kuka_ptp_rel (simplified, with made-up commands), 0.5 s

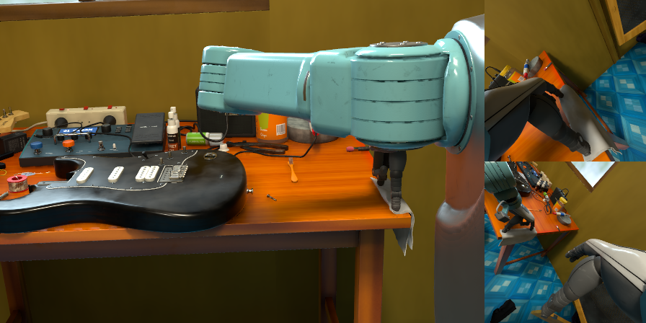R joints 110 46 -73 125 72 -82 54, 520 -121 200, 0 0 -100, 91 42 0, 96, tips 15 -12 123, 21 106 124, 4 106 125. L joints 102 38 -101 112 42 -71 85, 585 135 12, 0 0 -100, -100 0 0, 72, tips 17 12 123, 16 -105 123, 6 -43 74. Torso joints 128. Camera -482 396 453, 94 0 -33, -1 -100 -4

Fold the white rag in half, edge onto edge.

R: PTP_REL {A1 -0.05, A2 0.10, A3 0.02, A4 0.00, A5 0.01, A6 0.07, A7 -0.08}
L: PTP_REL {A1 -0.28, A2 11.72, A3 0.46, A4 1.33, A5 1.02, A6 6.70, A7 -8.32}
L: GRIP(64.8)
L: SET_thumb({thumb_x -0.8, thumb_y -1.2, thumb_z 0.5})
L: SET_index({index_x -0.5, index_y 7.8, index_z 1.5})
